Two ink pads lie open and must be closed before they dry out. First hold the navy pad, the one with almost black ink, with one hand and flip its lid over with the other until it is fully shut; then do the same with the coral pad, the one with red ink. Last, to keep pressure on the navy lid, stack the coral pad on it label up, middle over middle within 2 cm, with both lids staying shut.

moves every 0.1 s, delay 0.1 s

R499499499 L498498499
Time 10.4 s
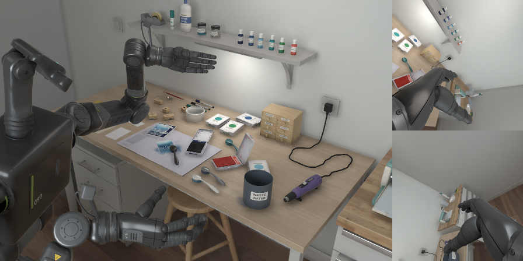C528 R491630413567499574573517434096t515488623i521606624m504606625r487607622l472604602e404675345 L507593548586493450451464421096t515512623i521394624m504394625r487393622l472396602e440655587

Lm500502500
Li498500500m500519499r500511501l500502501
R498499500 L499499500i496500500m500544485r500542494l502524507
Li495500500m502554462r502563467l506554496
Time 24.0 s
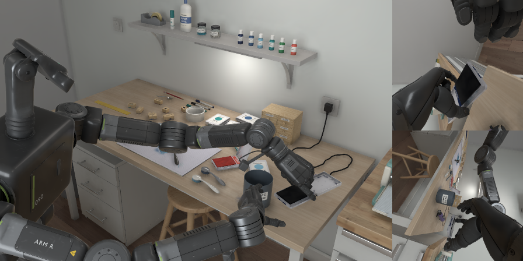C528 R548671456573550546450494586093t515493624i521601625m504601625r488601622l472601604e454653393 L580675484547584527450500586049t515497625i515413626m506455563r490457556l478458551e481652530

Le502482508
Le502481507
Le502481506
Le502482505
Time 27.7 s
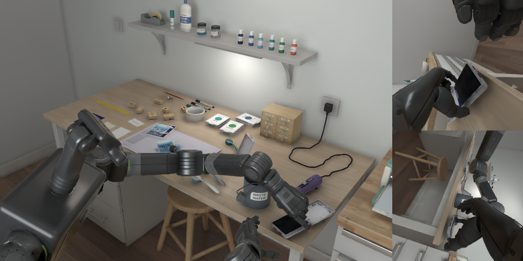C528 R548700456573550546450494586093t515493624i521601625m504601625r488601622l472601604e463709391 L580704484547584527450500586049t516497625i515413626m506455563r490457556l478458551e493688543

Le501488504
Le500481507
Le500478507
Le500479506
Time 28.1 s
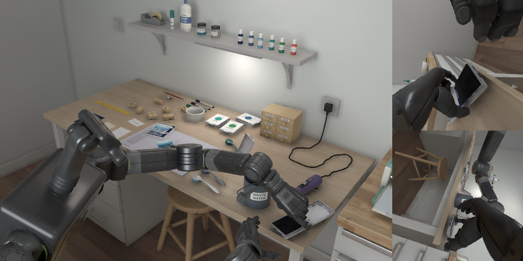C528 R548700456573550546450494586093t515493624i521601625m504601625r488601622l472601604e463709391 L580704484547584528450500586049t516497625i515413626m506455563r490457556l478458551e493683545

Le500479505
Le500479503
Le500478502
Le500478500
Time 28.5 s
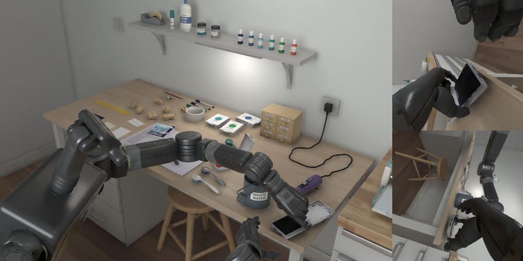C528 R548700456573550546450494586093t515493624i521601625m504601625r488601622l472601604e463709391 L580704484547584528450500586049t516497625i515413626m506455563r490457556l478458551e492674548

Le500479499
Le500481498
hold
hold
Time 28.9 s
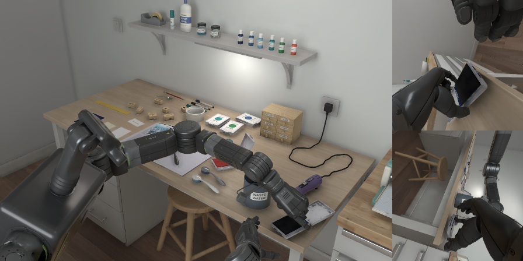C528 R548700456573550546450494586093t515493624i521601625m504601625r488601622l472601604e463709391 L580704485547584528450500586049t516497625i515413626m506455563r490457556l478458551e492664549

hold
L498503500500499500500
L497507500500498500500
L497509500500498500500
L498507500
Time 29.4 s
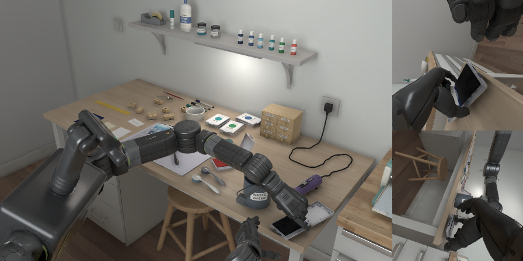C528 R548700456573550546450494586093t515493624i521601625m504601625r488601622l472601604e463709391 L579707485546584528448500586049t516497625i515413626m506455563r490457556l478458551e492665549

L499503500
hold
hold
Lt501479500i501520499
L499499500t500493500i500507500
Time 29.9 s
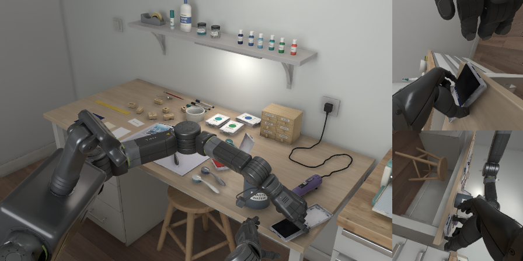C528 R548700456573550546450494586093t515493624i521601625m504601625r488601622l472601604e463709391 L579708485546584528448500585049t516497625i515413626m506455563r490457556l478458551e492665549

Lt500501500i500499500
L499497500t500501500i500499500
L501489501t500502500i500499500
R499498501 L505482503t500502500i500498500
R504497508e504491504 L516483511499500501500t500505500i500493500m500501502r500501501l500501501e503494491
R509497517500499499500e509483507 L527491518498500502500t500506500i500491500m500501505r500501502l500500503
